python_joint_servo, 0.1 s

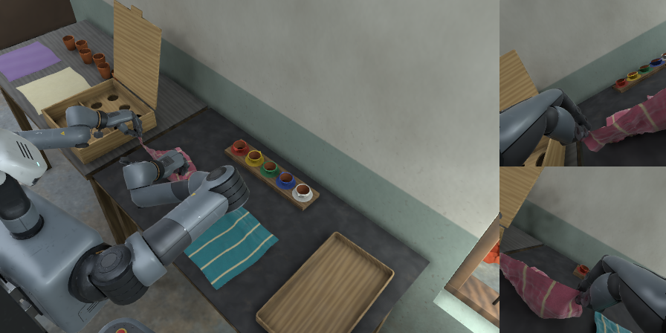R joints 95 39 -107 121 27 -83 137, 546 46 922, 37 11 -92, 91 -21 35, 0, tips 16 41 124, 24 50 125, 6 50 125, -13 48 121. L joints 16 83 -31 120 47 -25 47, 602 268 929, 29 -27 -92, -91 22 -36, 0, tips 14 -43 123, 24 -48 124, 6 -51 126, -13 -47 121. Torso joints 600. Base. Camera -127 -663 1945, 58 36 -73, 53 -85 0
right.servo_j([1.666, 0.683, -1.875, 2.116, 0.463, -1.445, 2.383])
right.gripper.move(0.000)
right.move_thumb(0.016, 0.041, 0.124)
right.move_index(0.024, 0.050, 0.125)
right.move_middle(0.006, 0.050, 0.125)
right.move_ring(-0.013, 0.048, 0.121)
left.servo_j([0.276, 1.441, -0.534, 2.087, 0.819, -0.434, 0.822])
left.gripper.move(0.000)
left.move_thumb(0.014, -0.043, 0.123)
left.move_index(0.024, -0.048, 0.124)
left.move_middle(0.006, -0.051, 0.126)
left.move_ring(-0.013, -0.047, 0.121)
torso.move(0.600)
base.move(0.000, 0.000, 0.000)

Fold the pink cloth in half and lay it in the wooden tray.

right.servo_j([1.635, 0.625, -1.904, 2.131, 0.419, -1.518, 2.435])
right.move_thumb(0.020, 0.063, 0.115)
right.move_index(0.023, 0.036, 0.119)
right.move_middle(0.006, 0.043, 0.121)
left.servo_j([0.117, 1.441, -0.461, 2.116, 0.705, -0.367, 0.876])
left.move_thumb(0.019, -0.063, 0.114)
left.move_index(0.023, -0.036, 0.119)
left.move_middle(0.006, -0.040, 0.121)
